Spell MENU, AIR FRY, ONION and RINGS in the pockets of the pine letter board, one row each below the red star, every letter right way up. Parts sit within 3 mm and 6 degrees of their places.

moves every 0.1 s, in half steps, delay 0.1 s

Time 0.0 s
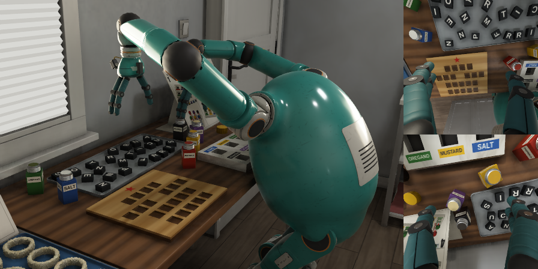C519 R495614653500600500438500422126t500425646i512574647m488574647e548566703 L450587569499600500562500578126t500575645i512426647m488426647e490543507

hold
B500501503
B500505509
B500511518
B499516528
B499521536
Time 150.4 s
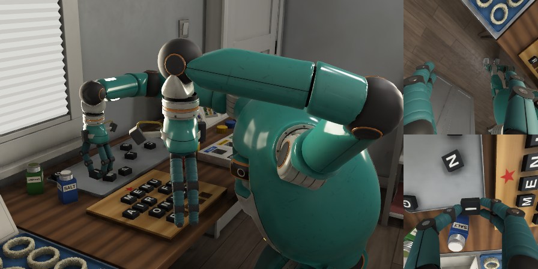C519 R428632548499600500584501445031t500476645i512524647m488524646e458581615 L493587420500600500483500599126t500575645i512426647m488426647e565543409

R627492437501496498500
R627496437501496498500
R626496438499496497500
R626500438e489492426
R624504438499498497500e491488415
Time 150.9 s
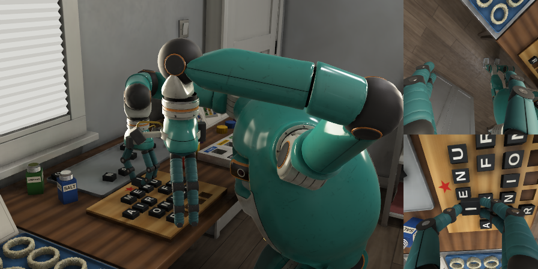C519 R462630531499600500585501448031t500476645i512524647m488524646e456579605 L493587420500600500483500599126t500575645i512426647m488426647e565543409

R616506443501498498500
R602510450
R572518464498498499500
R542526480
R518528492
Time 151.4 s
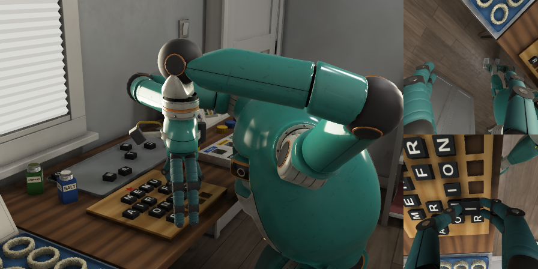C519 R490632517499600501586501449031t500476645i512524647m488524646e455578582 L493587420500600500483500599126t500575645i512426647m488426647e565543409

R505524498
R500514500
hold
hold
R500500500
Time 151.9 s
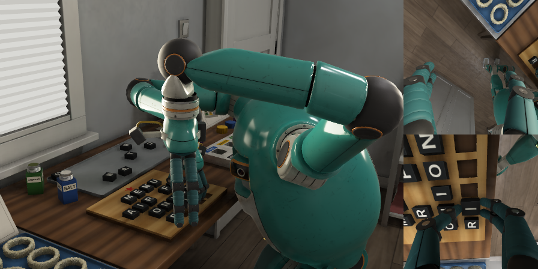C519 R492637516500600500586500449031t500476645i512524647m488524646e455581580 L493587420500600500483500599126t500575645i512426647m488426647e565543409

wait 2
R496502494500498500500
R492506488
R491510486
R491514486
R493516491
R496516494
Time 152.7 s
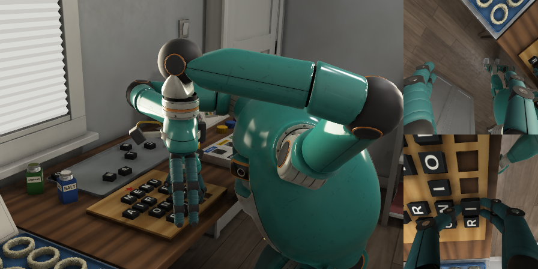C519 R491639513500600500587500450031t500476645i512524647m488524646e455582578 L493587420500600500483500599126t500575645i512426647m488426647e565543409

R499514497
R500512500t500507498i500493498m500494499
Rt500503500i500498500m500498500
R500500500t500499500i500501500m500501500
R500498500t500498500i500502500m500502500
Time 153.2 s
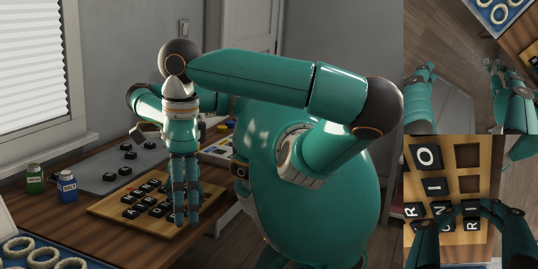C519 R490643513500600500587500450032t500475645i512524647m488525646e455584578 L493587420500600500483500599126t500575645i512426647m488426647e565543409

R500498500t500497500i500504500m500503500
R500498500m500503500
Rt500498500m500502500
hold
Rt500499500
R500498500t500499500
R500486500
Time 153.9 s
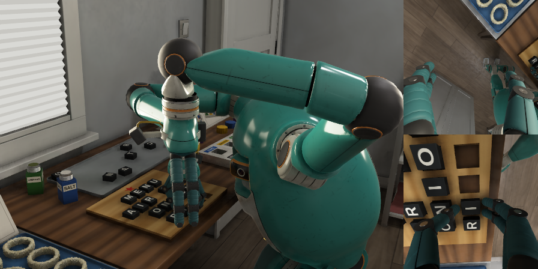C519 R490642513500600500587500450040t500471646i512528647m488528646e455584578 L493587420500600500483500599126t500575645i512426647m488426647e565543409

R497472501
R493464506
R484464517501498498500m500501500
R461472538501496498500
R438480559500494500500
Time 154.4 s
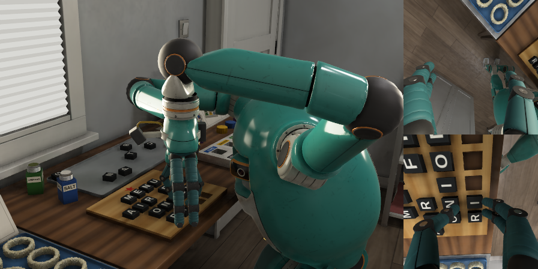C519 R487634515500600500587500451041t500471646i512528647m488528646e455580581 L493587420500600500483500599126t500575645i512426647m488426647e565543409

R420486576500492500500e503492605
R409490586502490501500e511492612
R406492589502488501500
R406496589500488500500
R404498589499488502500
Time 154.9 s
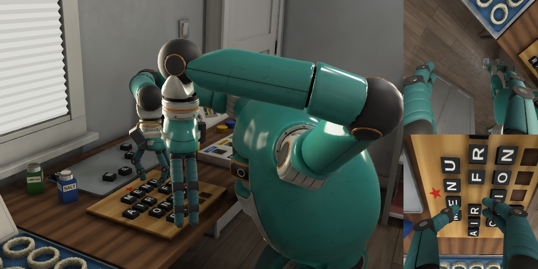C519 R465631537501600500591499459041t500471646i512528647m488529646e457579608 L493587420500600500483500599126t500575645i512426647m488426647e565544409

R406502589501486503500
R405506591502486501500
R408510590502488501500e531498558
R413512583501490503500
R423514573501492503500
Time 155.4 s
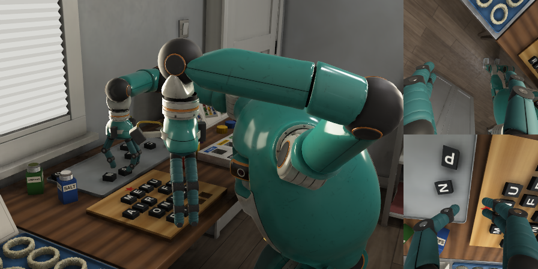C519 R439632562501600500595499470041t500471646i512528647m488529646e465580629 L493587420500600500483500599126t500575645i512426647m488426647e565543409

R447524552
R469528529500498500500
R487526510
R497520501
R501512498
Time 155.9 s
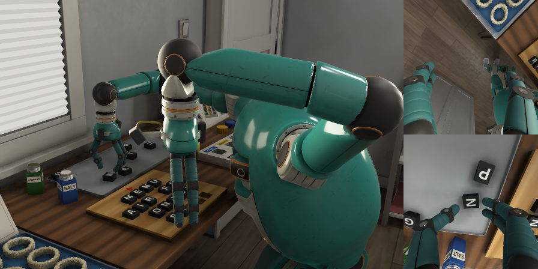C519 R429638571501600500596499473041t500471646i512528647m488529646e468583634 L493587420500600500483500599126t500575645i512426647m488426647e565543409

R500504500
hold
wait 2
R502512501500498500500
R501524503500496500500t500502500i500498500m500497500
R501530503t500504499i500497499
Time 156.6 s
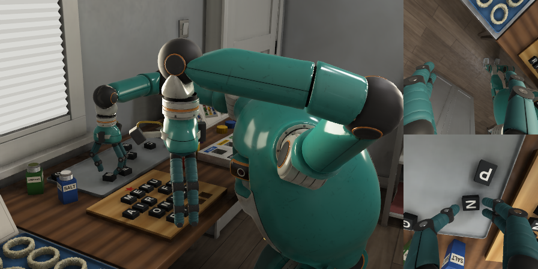C519 R429641572500600500596500474041t500471646i512528647m488529646e468584635 L493587420500600500483500599126t500575645i512426647m488426647e565543409

R500524500t500503500i500496500
R501514498t500505500i500495500m500495500
hold
Rt500499500i500499500m500495500
Rt500503499i500498499m500499499
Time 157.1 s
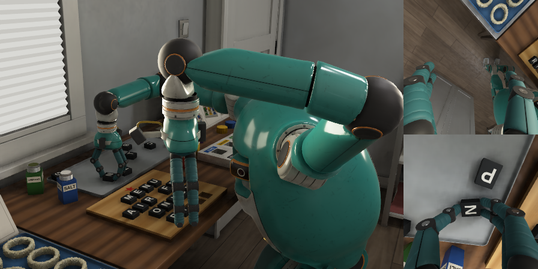C519 R429645572500600500597500474033t500474646i512524647m488525647e468586635 L493587420500600500483500599126t500575645i512426647m488426647e565543409

Rt500508498i500495499m500496499
Rt500512497i500492498m500494498
Rm500493498
R500498500t500511497i500491498m500492498
R500486500
R500470500
R505460498
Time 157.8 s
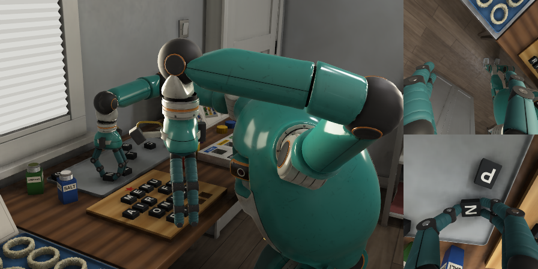C519 R429644572501600500597499474031t500476645i512524647m488524646e468586635 L493587420500600500483500599126t500575645i512426647m488426647e565543409

R514456491
R536464474502504501500e498478495
R562474454500506500500e494482489
R587482438500508500500e489488480
R600482428500512500500
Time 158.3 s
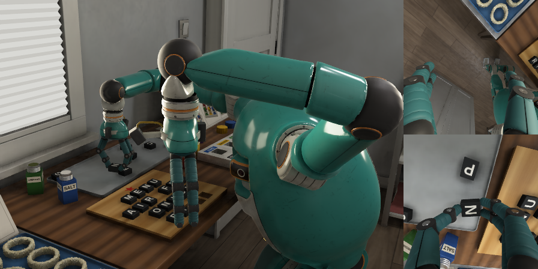C519 R437635566500600500596500472031t500476645i512524647m488524646e467581634 L493587420500600500483500599126t500575645i512426647m488426647e565544409

R608486425501514498500
R608490425499514497500
R606492424498514499500
R609496423499514497500e468488414
R610500424499514497500
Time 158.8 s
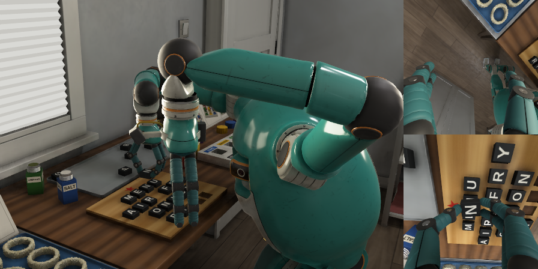C519 R465631546499600500592501461031t500476645i512524647m488524646e460579620 L493587420500600499483500599126t500575645i512426647m488426647e565543409

R608504425501512498500
R597508431501510498500
R584512441499510497500
R559520461
R530528480
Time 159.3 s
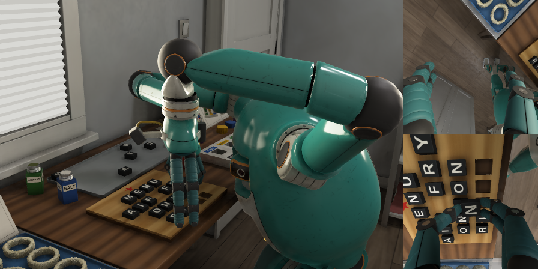C519 R490632528500600501588501452031t500476645i512524647m488524646e455577590 L493587420500600499483501599126t500575645i512426647m488426647e565543409

R512528492
R503522497
hold
R500504500
hold
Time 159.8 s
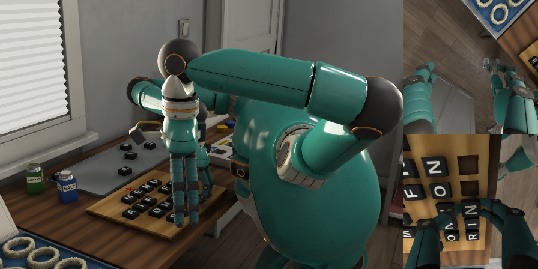C519 R497639524500600500587500451031t500476645i512524647m488524646e454581585 L493587420500600500483500599126t500575645i512426647m488426647e565543409

hold
hold
R496508494500502500500
R492516488499504502500
R494518489
R496516494
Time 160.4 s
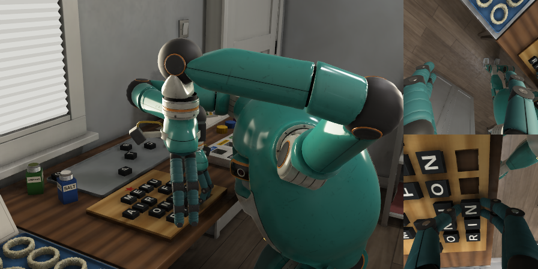C519 R496641523500600500586500449031t500476645i512524647m488524646e454582585 L493587420500600500483500599126t500575645i512426647m488426647e565543409

R499512497
R498508499t500508497i500493498m500494498
R500502500t500503499i500498499m500498499
Rt500499500i500501500m500501500
R500500500t500498500i500502500m500502500
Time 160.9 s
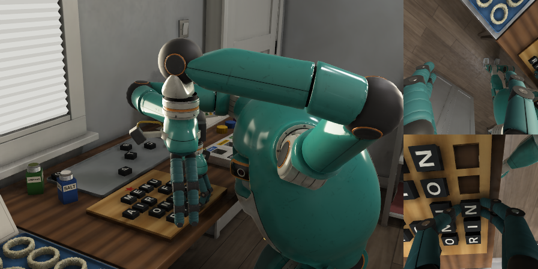C519 R495643522500600500586500449032t500475645i512524646m488525646e454584584 L493587420500600500483500599126t500575645i512426647m488426647e565543409

R500498500t500497500i500504500m500503500
Rt500497500m500503500
Rt500497500i500503500
hold
hold
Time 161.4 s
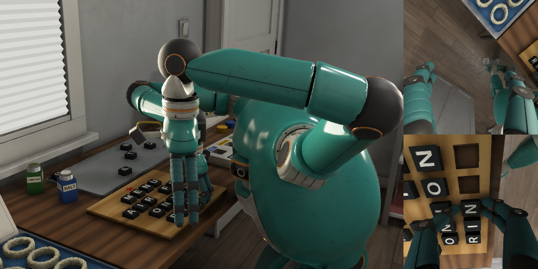C519 R495643522500600500586500449039t500472645i512528646m488528646e454584584 L493587420500600500483500599126t500575645i512426647m488426647e565543409

R498486499
R497472501
R491464505500502500500
R479464509500506500500
R451472521501518498500
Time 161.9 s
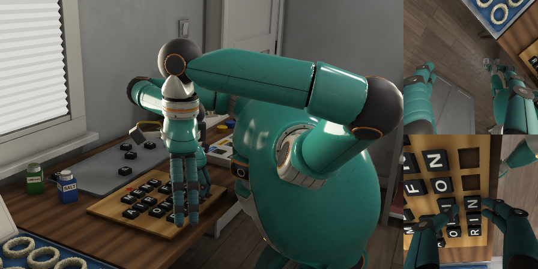C519 R494638522499600500586500449041t500470645i512529646m488528646e454581585 L493587420500600500483500599126t500575645i512426647m488426647e565543409

R421482535501528498500
R399484548500540500500e509488590
R386484553502548501500e514484588
R381484556502556501500
R379484555502562501500
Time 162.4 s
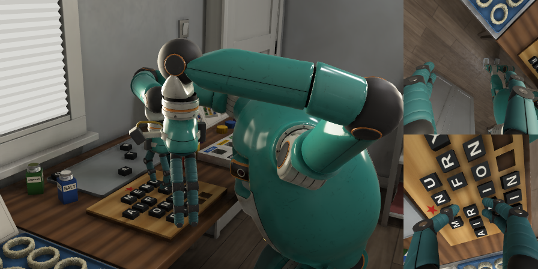C519 R469631534500600500563500422041t500470645i512529646m488528646e456577605 L493587420500600500483500599126t500575645i512426647m488426647e565544409

R381484556499564502500
R381486556499566502500
R381486554502566501500
R381484554502566501500e507488514
R381486556501566503500
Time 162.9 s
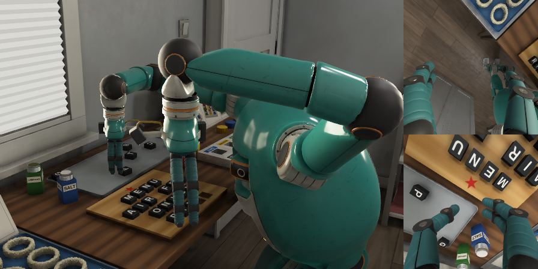C519 R437627549501600500506500400041t500470645i512529646m488528646e460576618 L493587420500600500483500599126t500575645i512426647m488426647e565543409

R379486555501564503500
R379494555501562503500
R382498552501558503500
R387500550501550503500
R397504547501542503500
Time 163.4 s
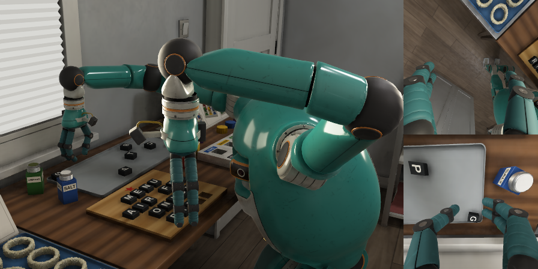C519 R405625564501600500450500413041t500470645i512529646m488528646e459576615 L493587420500600499483500599126t500575645i512426647m488426647e565543409

R419518536501530503500
R444532523501518503500
R468552511501508503500e493516475
R488564502e495526496
R498552499e498526506
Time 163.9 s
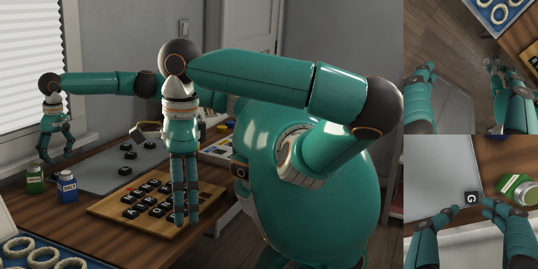C519 R389631572500600500433500425041t500470645i512529646m488528646e456579603 L493587420500600499483500599126t500575645i512426647m488426647e565543409

R501532498500500500500e499516502
R499512497
R501504498
R500502500
hold
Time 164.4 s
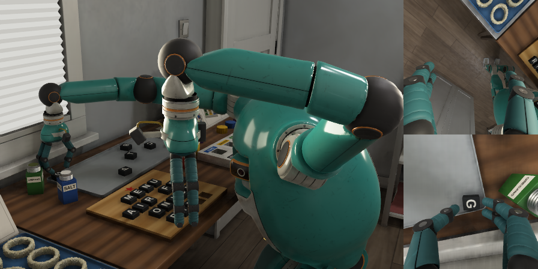C519 R388639571500600500433500425041t500470645i512529646m488528646e455583603 L493587420500600500483500599126t500575645i512426647m488426647e565543409

hold
R501512498
R501524498
R501528498t500503500i500497500m500498500
R500524500m500497500
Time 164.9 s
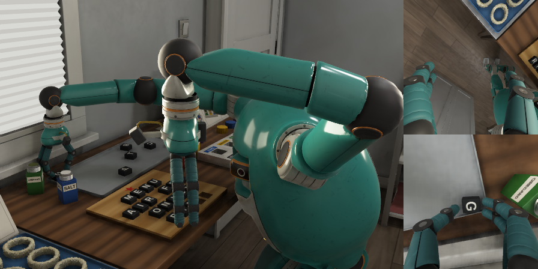C519 R388642571500600500433500425041t500470645i512529646m488528646e455585603 L493587420500600500483500599126t500575645i512426647m488426647e565543409

R500514500t500505500i500495500m500496500
Rt500504500i500496500m500496500
Rt500501500i500496500m500496500
Ri500500501m500500501
Rt500505499i500497500m500498500
Rt500510497i500495498m500495498
Rt500512497i500493498m500492498
R500500500
R500486500t500511497i500492498m500492498
